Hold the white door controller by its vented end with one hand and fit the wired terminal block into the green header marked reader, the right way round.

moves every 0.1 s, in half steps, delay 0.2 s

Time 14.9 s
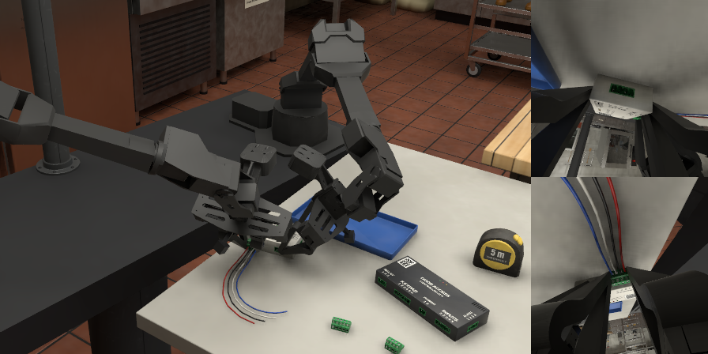C529 R497655477521586546407503538019 L511653481431567526462497408055

hold
R497476542507496495500 L485498486
R500474529505498495500 L491488486
R502472517503498495500 L499480487492500500500
R505472505504500493510 L503474486
R505470503504500493506 L505472487490498500500
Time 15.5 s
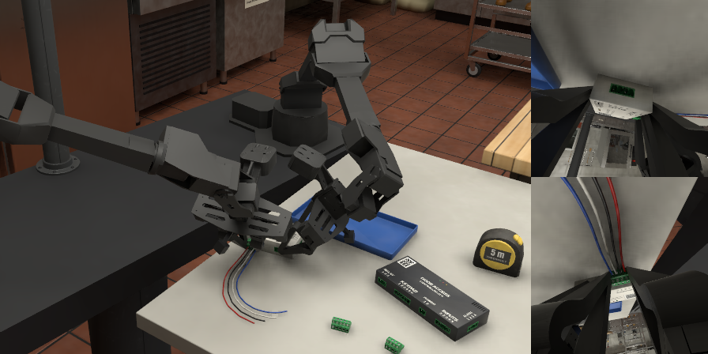C529 R497655478521586546407503538019 L511653481431567526462497408055

hold
R506472499501500494500
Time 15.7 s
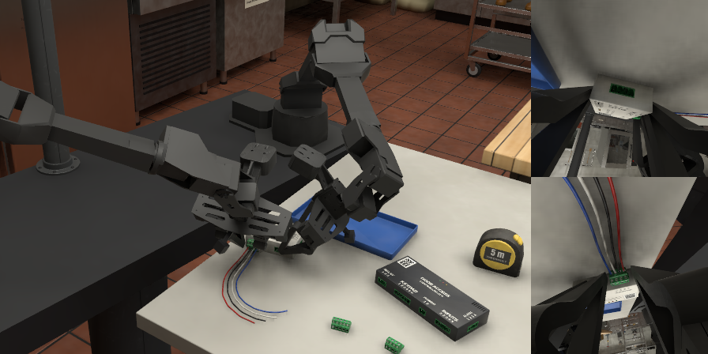C529 R497655478521586547407503537029 L511652481431568526462496408055

R507470497
R506462493502500492500
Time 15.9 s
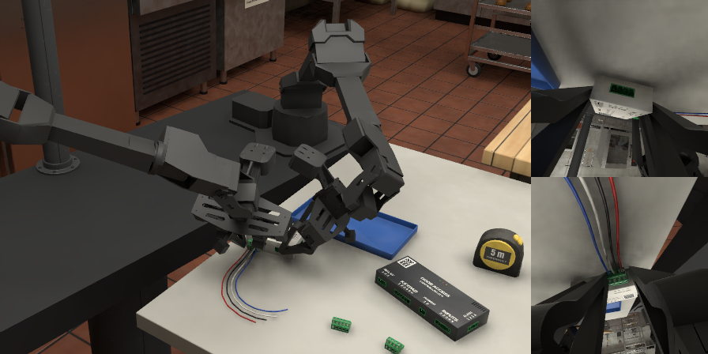C529 R497655478522586547407503537025 L511652480431568525462496408055

R503456486502500490500
R500454480
R498452479
